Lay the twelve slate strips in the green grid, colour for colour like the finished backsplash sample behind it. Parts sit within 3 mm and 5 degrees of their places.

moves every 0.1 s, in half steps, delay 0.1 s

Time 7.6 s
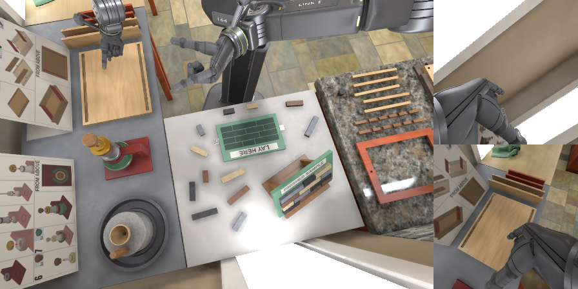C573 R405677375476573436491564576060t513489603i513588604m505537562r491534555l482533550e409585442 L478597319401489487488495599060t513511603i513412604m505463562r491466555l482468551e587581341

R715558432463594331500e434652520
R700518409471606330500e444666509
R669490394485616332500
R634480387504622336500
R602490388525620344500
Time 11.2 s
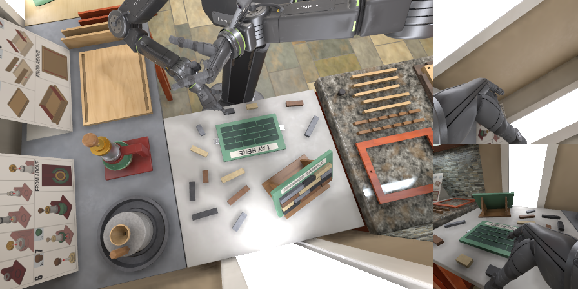C573 R502711356566574514524497403060t513489603i513588604m505537562r491534555l482533550e410679421 L476598320402485489491488599060t513511603i513412604m505463562r491466555l482468551e586583339

L471532534548522529500
L469536537557524533500e475568453
L468536541567526540500
L470538542578526546500
L472536544587526550500
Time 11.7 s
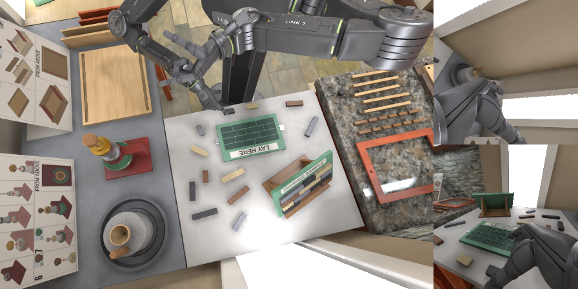C573 R502711356566574514524497403060t513489603i513588604m505537562r491534555l482533550e410679421 L469605327407465495514451586060t513511603i513412604m505463562r491466555l482468551e582594331

L475534541597526554500e471618455
L481530538604526557500e471630462
L487528532614524561500e477646467
L495526521622524562500e481656479
L502524511629520567500
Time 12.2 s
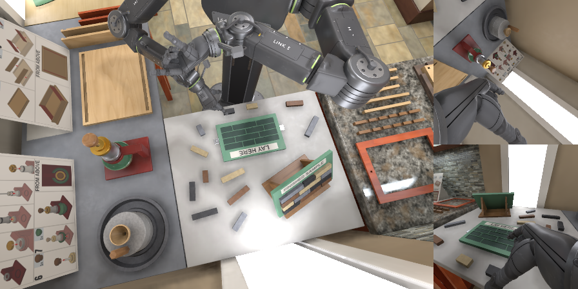C573 R502711356566574514524497403060t513489603i513588604m505537562r491534555l482533550e410679421 L465611334424441474552420530060t513511603i513412604m505463562r491466555l482468551e575617322

L511526498637518570500
L522528483643514572500
L532536469648512575500
L542544454648506578500
L554556441651502581500
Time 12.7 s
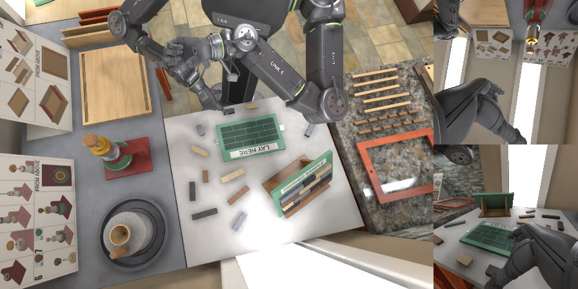C573 R502711356566574514524497403060t513489603i513588604m505537562r491534555l482533550e410679420 L468617330445460427583465457060t513511603i513412604m505463562r491466555l482468551e572651323

L566572431650496582500e514674608
L579588424648490585500e523662627
L593606421645482586500e527646645
L607624422639474587500e530632661
L621640426632468587500e534614674
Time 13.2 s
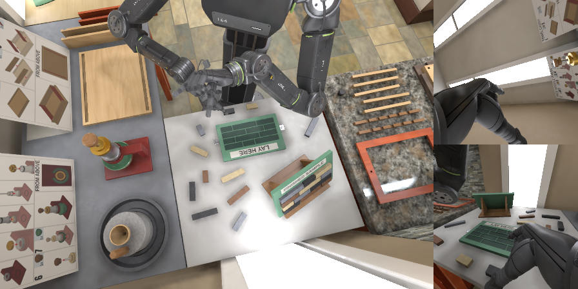C573 R502711356566574514524497403060t513489603i513588604m505537562r491534555l482533550e410679421 L483636314455523414576560476060t513511603i513412604m505463562r491466555l482468551e576686344

L634654439626460585500e535594682
L647664452617452583500e535572689
L660672469608446579500e537548693
L670674488597440574500e537526693
L680672510587436567500e536506688
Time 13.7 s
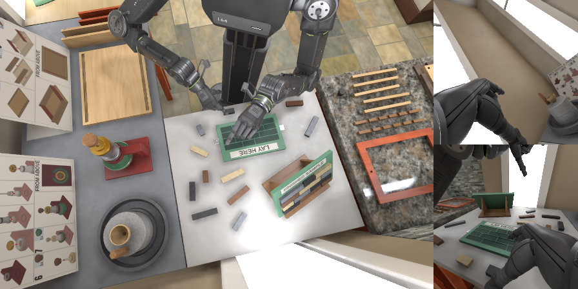C573 R502711356566574514524497403060t513489603i513588604m505537562r491534555l482533550e410679420 L511669304449561439524578557060t513511603i513412604m505463562r491466555l482468551e584704380

L684664530578432560500e533488681
L686650549568430553500e530470671
L684636562558430546500e529456660
L680618574549432538500e526444646
L675600582541434532500e522438631
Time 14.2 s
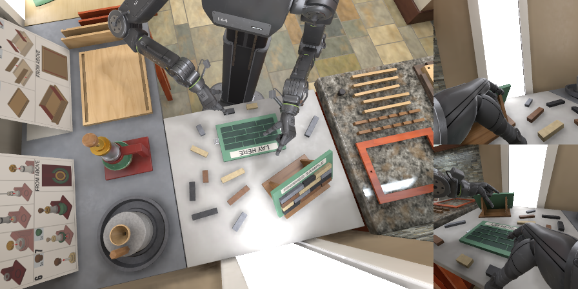C573 R502711356566574514524497403060t513489603i513588604m505537562r491534555l482533550e410679420 L548701311448568449464537586060t513511603i513412604m505463562r491466555l482468551e593701417

L666582588534438524500e520432617
L653564589528442520500e516430605
L638546586522448513500e512432590
L622532580517454510500e510434576
L607522571513460506500e509440563
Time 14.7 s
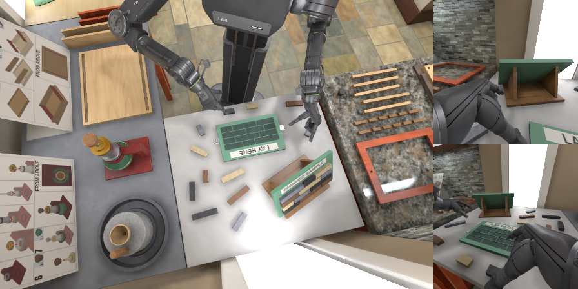C573 R502711356566574514524497403060t513489603i513588604m505537562r491534555l482533550e410679420 L581716329458572445428510568060t513511603i513412604m505463562r491466555l482468551e598687441

L589514561509468504500e506448551
L572508551508474503500e504458540
L554502538506480502500e502468528
L535500527e502478518
L520500514501492498500e500488510
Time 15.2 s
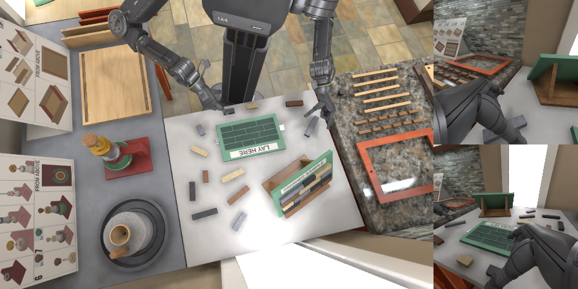C573 R503711356566574514524497403060t513489603i513588604m505537562r491534555l482533550e410679420 L598718340467574442415503553060t513511603i513412604m505463562r491466555l482468551e600676451

Le499496504
L503500502500498500500
hold
hold
hold
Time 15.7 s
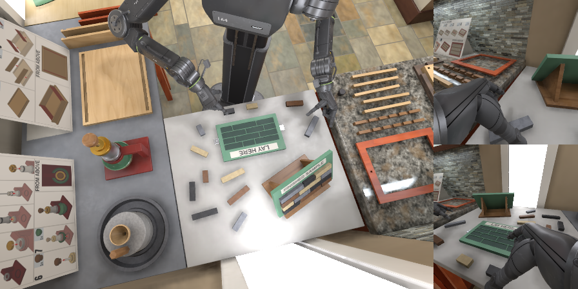C573 R502711356566574514524497403060t513489603i513588604m505537562r491534555l482533550e410679420 L599719341468574441414503551060t513511603i513412604m505463562r491466555l482468551e601675453

R501516498t500503501i500497501 L500516510t500497501i500503501l501499499
R501534498t500509501i500491501 L502532518t500491501i500509501
R501558498t500511501i500488501 L501542526t500489501i500512501
R500570500t500512500i500490500 L500540527t500488500i500511500
R499570502t500511500 L499528519t500489500
R499556502t500512500i500494499 Lt500488500i500506499
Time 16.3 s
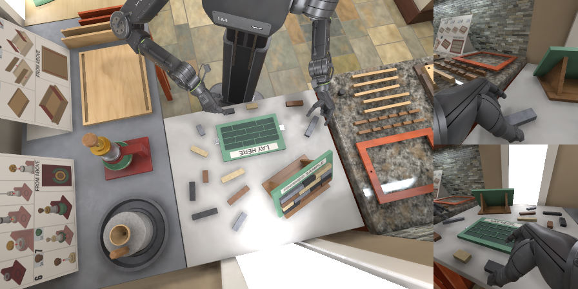C573 R503718355566574514524497403043t513500605i513575606m505537562r491534555l482533550e412681421 L600724344468574441414503551043t513500605i513425606m505463562r491466555l482467550e597674455

R499534502t500514500i500490500 Lt500486500i500510500
Ri500489500 Li500511500
Rt500501500i500498500 Lt500497500i500504500
R502502501t500506499i500494499m500500498r500500499l500500498 Lt500502500i500501500
Rt500501500i500497500m501500500r501500500l501500500 Lt500499500i500502500
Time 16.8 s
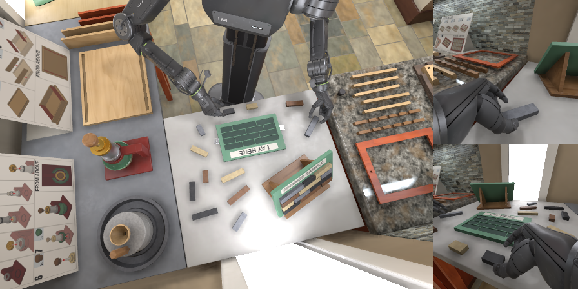C573 R503726356566574514524497403022t513516604i513564606m505537562r491534555l482533550e413682422 L599726345468574441414503551022t513484604i513436606m505463562r491466555l482467550e595674455

Rt500501500m500500501r501500500 Lt500497499i500506499
Rt500505499i500492499m500500499r500500499l500500499 Lt500498500i500503500
R509508501500504500500t499500500i500499500m500500501r499500500l499500500 Lt500497500i500504500
R527526504500508500500i500501500 Lt500493499i500507499m500500498r500500499l500500499
R535536505500508500500t500498501m500500501r500500501l500500501 Lt500499500i500499500m501500500r500500501l500501500
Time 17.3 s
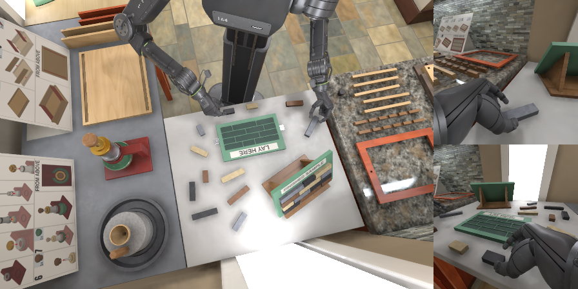C573 R503726356566574513524497403016t513519604i513558605m505537562r492534555l482533549e413683422 L600726345468574441414503551019t513483604i513440605m505464562r491466555l482467550e595674455

R534536507 L502500501m500500501
R524524505 Lr500500501l500500501
R512514504
hold
R500502500
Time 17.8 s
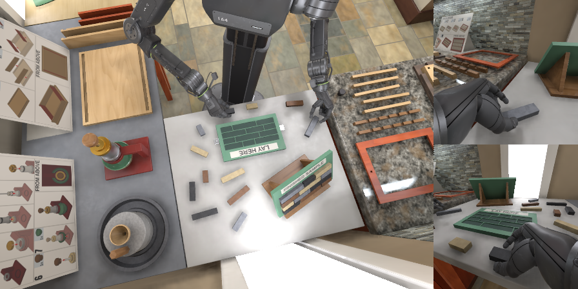C573 R509732357566574511520497402019t513517605i513561605m505537562r492534555l482533550e420689424 L600726345468574441414503551018t513482604i513439605m505464563r491466556l482467550e595674455

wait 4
R498500499
hold
hold
hold
Rt500505500i500497500
Rt500507500i500495500
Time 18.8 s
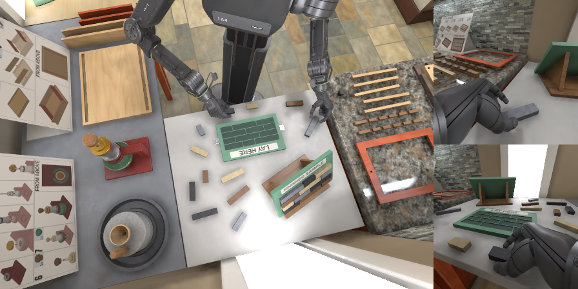C573 R508733356566574511520497402019t513518605i513561605m505537562r492534555l482533550e420689424 L600726345468574441414503551018t513482604i513439605m505464563r491466556l482467550e595674455

hold
Rt500505500i500495500
Rt500502499i500498499
Rt500506498i500494498m500500499r500500499l501500499
Rt501511497i501490497m500500497r500500497l501500498
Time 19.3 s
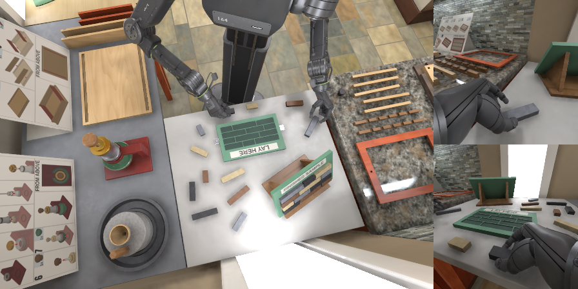C573 R508732356566574511520497402010t513524605i513556605m505537562r492534555l482533550e420689424 L600726345468574441414503551018t513482604i513439605m505464563r491466556l482467550e595674455

Rt501512496i501489497
R500498500t501511497i502489497m500500497l501500498
R500490500m500500497r500500498l501500498
R501480498499500502500r500500498
R508460489493500510500m500500497r500500498l500500498
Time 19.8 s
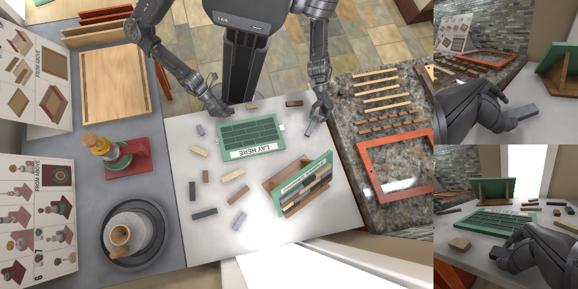C573 R508732356566574511520497402008t513525604i513555605m506537558r492533552l483533547e420689424 L600726345468574441414503551018t513482604i513439605m505464563r491466556l482467550e595674455

R517444476486502520500
R537432448479504529500m500500497r500500498l500500498
R554432421473504535500
R564444396469504530500
R569462385470502518500m500501498r500501498l500501499e586528404
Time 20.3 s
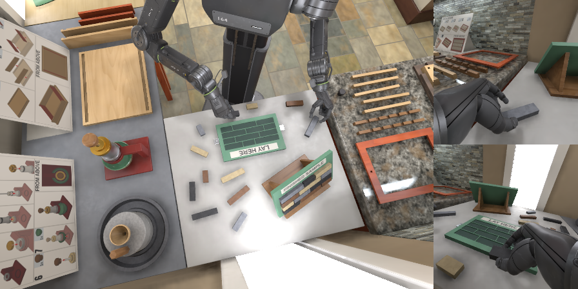C573 R514721347553585501520488403008t512525604i513555605m506537554r492533549l483533545e426693419 L600726346468574441414503551018t513482604i513439605m505464563r491466556l482467550e595674455

R570486381473500500500e575516411
R565508384477496484500
R550530408483492473500
R531542439486492468500
R513536468490494476500r499501499l500501499
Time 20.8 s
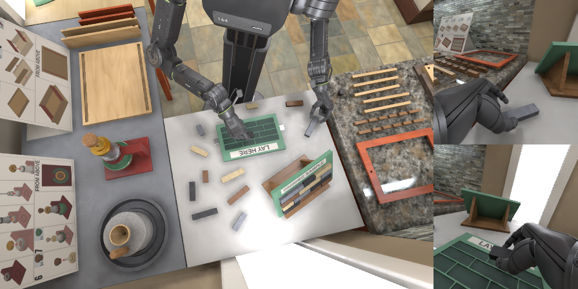C573 R527721324557582488521472406009t512525604i513555605m506538553r492534548l482534544e441697402 L600726345468574441414503551018t513482604i513439605m505464563r491466556l482467550e595675456

hold
hold
hold
hold
hold
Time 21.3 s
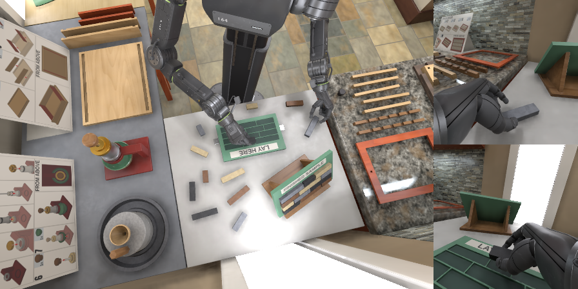C573 R529724321563576487520467408009t512525604i513555605m506538553r491535547l482535543e442697400 L600726345468574441414503551018t513482604i513439605m505464563r491466556l482467550e595674456

hold
hold
R499500502
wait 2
R498512503500500497500 L498504496
R498522503 L497510490
R498526503504500498500 L494518484
R500520500509500501500 L494522481500502500500
R501514498517500500500 L492522480
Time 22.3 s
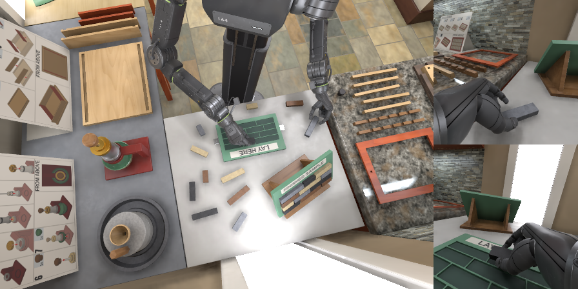C573 R528727322564575487520467408009t512525604i513555605m506538553r491535547l482535543e442697401 L599728344468574441414503551018t513482604i513439605m505464563r491466556l482467550e595676454

R504510498526500499500 L492522484
R503508500533498494500t502511497r500501500 L494516488
R501508498536498491500 L495512494
R498504499527498492500 L498506496
R497502500
